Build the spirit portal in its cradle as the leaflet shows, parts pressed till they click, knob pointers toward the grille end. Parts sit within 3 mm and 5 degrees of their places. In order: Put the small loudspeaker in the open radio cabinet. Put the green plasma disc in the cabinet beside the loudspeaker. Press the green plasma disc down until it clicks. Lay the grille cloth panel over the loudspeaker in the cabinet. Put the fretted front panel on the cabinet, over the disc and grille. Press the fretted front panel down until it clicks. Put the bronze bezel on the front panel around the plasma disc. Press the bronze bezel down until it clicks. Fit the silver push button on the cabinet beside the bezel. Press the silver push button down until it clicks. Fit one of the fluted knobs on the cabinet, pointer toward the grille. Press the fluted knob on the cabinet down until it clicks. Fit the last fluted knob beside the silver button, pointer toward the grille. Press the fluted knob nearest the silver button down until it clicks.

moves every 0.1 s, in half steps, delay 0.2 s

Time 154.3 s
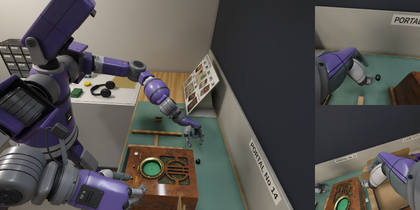C536 R488595307539571559583500444018t515524625i515569626m506544574r490540566e381595286 L550664400516581444404500472025t515481624i515426625m507456574r490460566e474608479

L509546467
L508540473
L506532479e499512465
L506528481e499510467
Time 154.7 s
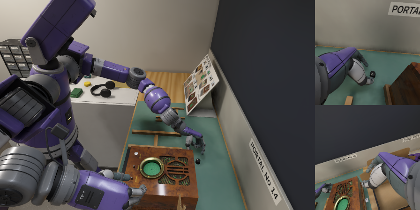C536 R489595307539571559583500444018t515524625i515569626m506544574r490540566e381595286 L551674393516581443404500472025t515481624i515426625m507456574r490460566e474614470

L506524483e496510471
L502516490
hold
hold
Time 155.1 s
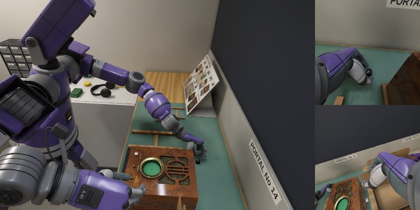C536 R489595307539571559583500444018t515524625i515569626m506544574r490540566e381595286 L553679389516581443404500472025t515481624i515426625m507456574r490460566e473617463

L500500500
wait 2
Lt500497500i500502500
Lt500495500i500504500
hold
Lt500496500i500504500
